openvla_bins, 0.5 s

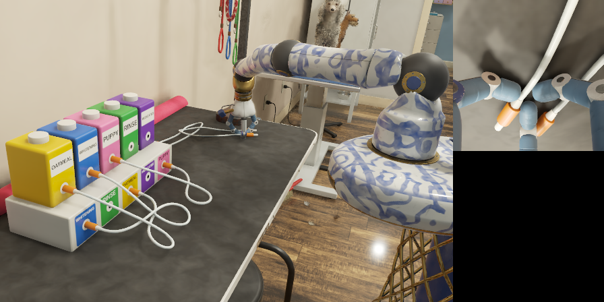R 57 -55 1583, 0 86 51, -6 -51 86, 14, tips 0 -17 131, 12 7 133, -13 7 133. Base. Camera 582, 7 -91 -40

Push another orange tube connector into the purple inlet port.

128 128 128 128 128 128 0 128 127 128 124 126 128 133 125 128 128 128 128
